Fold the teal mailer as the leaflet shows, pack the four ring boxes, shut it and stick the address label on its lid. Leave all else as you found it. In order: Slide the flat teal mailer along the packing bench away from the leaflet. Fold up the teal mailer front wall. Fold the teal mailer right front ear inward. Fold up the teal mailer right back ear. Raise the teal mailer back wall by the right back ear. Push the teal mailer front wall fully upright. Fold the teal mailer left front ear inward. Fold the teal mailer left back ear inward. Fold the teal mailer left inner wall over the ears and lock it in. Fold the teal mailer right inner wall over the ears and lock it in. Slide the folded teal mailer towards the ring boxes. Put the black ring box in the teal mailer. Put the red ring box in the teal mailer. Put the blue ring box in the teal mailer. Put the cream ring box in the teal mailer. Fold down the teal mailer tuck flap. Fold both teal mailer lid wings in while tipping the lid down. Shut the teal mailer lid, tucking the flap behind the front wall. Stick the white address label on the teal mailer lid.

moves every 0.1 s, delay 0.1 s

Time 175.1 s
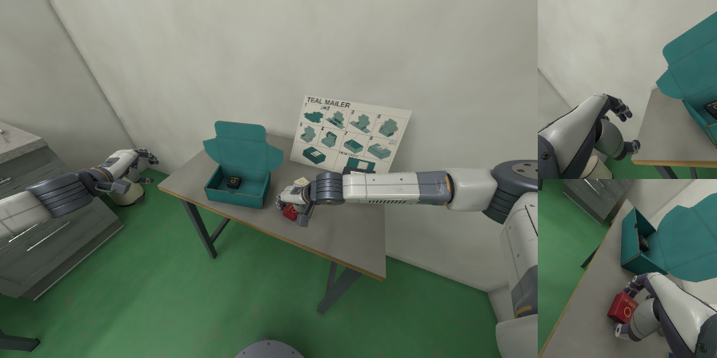C543 R525631347511599513421500561057t515512625i524584625m506582625r490540566l479539560e614559301 L411594360512582555499556417043t515482625i524424626m506424626r490460567l478461559e363557242 E500543

Rt500501500i500496500m500497500r500500501l500500501
Rt500504500i500499500r500501500l500501500
Rt500509499i499496500m500496499r500501498l501501498
Rt501514498i499494499m500493498r500500497
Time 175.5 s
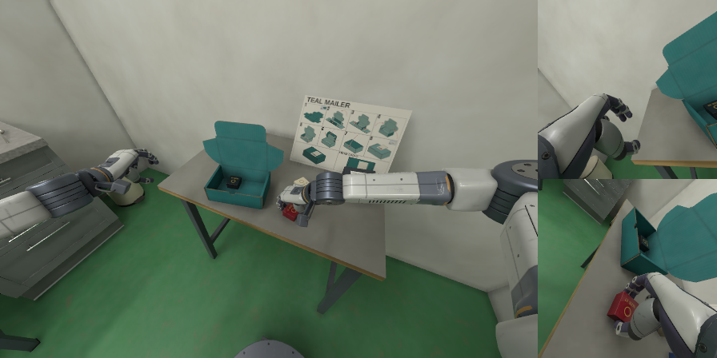C543 R525631347511599513421500561050t515515625i524580625m506579626r490540566l478539560e614559301 L411594360512582555499556417043t515482625i524424626m506424626r490460567l478461559e363557242 E500543

Rt501514497i499493499r500500497l501500497
Rt501514497i500493499m500491498r500500497l500500498
R500499500t500513498r500500497l500500498
R500494500r500500497l500500498
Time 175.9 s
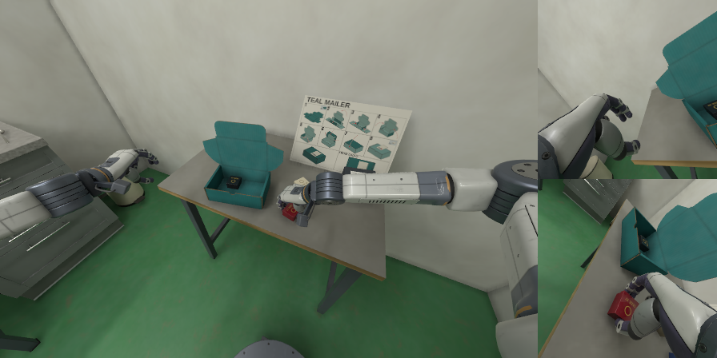C543 R525631347511599513421500561045t515518624i523579625m506578625r490540562l479540556e614559301 L411594360512582555499556417043t515482625i524424626m506424626r490460567l478461559e363557242 E500543

R500487500r500500497l501501498
R500479500
R500476500t501514498r500501497l500501498
R500478500
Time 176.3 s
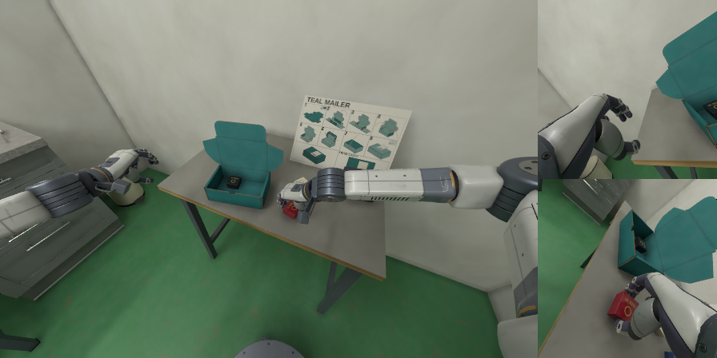C543 R525627347511598513421500561045t515518624i524578625m507578625r490540559l479541554e615557301 L411594360512582555499556417043t515482625i524424626m506424626r490460567l478461559e363557242 E500543

R500483500
R500491500r500501499l500501498
R500496500
hold
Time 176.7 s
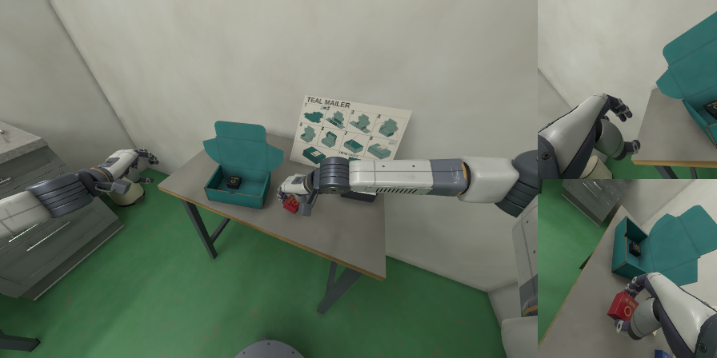C543 R525620347511598514421500561045t515518624i524578625m507578625r490541557l478541552e615553300 L411594360512582555499556417043t515482625i524424626m506424626r490460567l478461559e363557242 E500543

Rr499501499
hold
R500494500
R500482500e499486499
R493474504501497500500e496483502
